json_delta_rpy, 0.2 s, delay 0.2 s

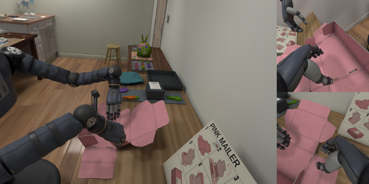R 622 -142 916, -19 44 -88, 98 9 -17, 37, tips 15 21 124, 21 73 125, 4 73 125, -13 73 122, -27 75 109. L 600 86 861, 0 2 -100, -1 100 2, 86, tips 15 3 124, 21 -96 125, 4 -100 125, -12 -97 122, -28 -97 106. Base. Camera 670 -664 1428, 8 87 -50, 100 -4 8

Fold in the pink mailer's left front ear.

{"right": {"position": {"x": -3.3, "y": 9.8, "z": -0.8}, "rotation": {"roll": -1.4, "pitch": -2.6, "yaw": 7.5}, "grip": 0.48, "thumb": {"thumb_x": -0.1, "thumb_y": -1.7, "thumb_z": 0.0}, "index": {"index_x": 0.0, "index_y": 2.0, "index_z": 0.0}, "middle": {"middle_x": 0.0, "middle_y": 1.9, "middle_z": 0.0}, "ring": {"ring_x": 0.0, "ring_y": 1.9, "ring_z": 0.0}, "little": {"little_x": 0.0, "little_y": 1.9, "little_z": 0.0}}, "left": {"position": {"x": -5.0, "y": 6.4, "z": 2.8}, "rotation": {"roll": 0.0, "pitch": -0.1, "yaw": 2.8}, "grip": 0.77, "thumb": {"thumb_x": 0.1, "thumb_y": -3.0, "thumb_z": -0.1}, "index": {"index_x": 0.0, "index_y": 2.4, "index_z": 0.1}, "middle": {"middle_x": 0.1, "middle_y": 1.1, "middle_z": -0.3}, "ring": {"ring_x": -0.9, "ring_y": 1.7, "ring_z": 0.0}, "little": {"little_x": -0.1, "little_y": -1.5, "little_z": -0.7}}}
